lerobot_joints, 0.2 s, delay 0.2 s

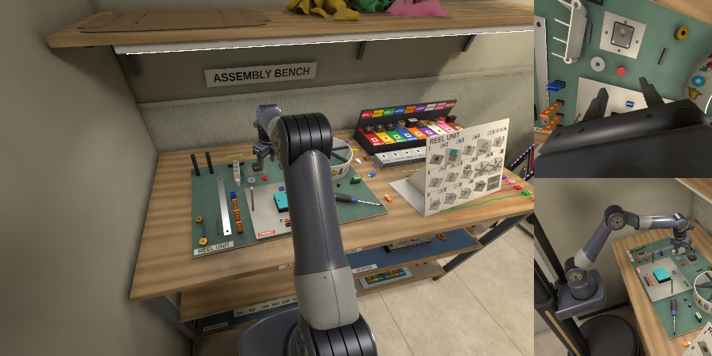R joints 3 54 51 1 69 -36, 678 -32 116, 11 0 -99, 54 -84 6, 58. Torso joints 519. Base. Camera 21 133 688, 69 -18 -70, -25 -97 0
{"j1.pos": 3.2, "j2.pos": 53.8, "j3.pos": 50.9, "j4.pos": 0.6, "j5.pos": 69.0, "j6.pos": -36.5, "grip.pos": 53, "t1.pos": 519.0, "forward.pos": 0.0, "left.pos": 0.0, "turn_left.pos": 0.0}

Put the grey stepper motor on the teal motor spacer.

{"j1.pos": 1.2, "j2.pos": 63.9, "j3.pos": 30.9, "j4.pos": 0.3, "j5.pos": 75.7, "j6.pos": -9.0, "grip.pos": 53, "t1.pos": 519.0, "forward.pos": 0.0, "left.pos": -0.1, "turn_left.pos": 0.0}
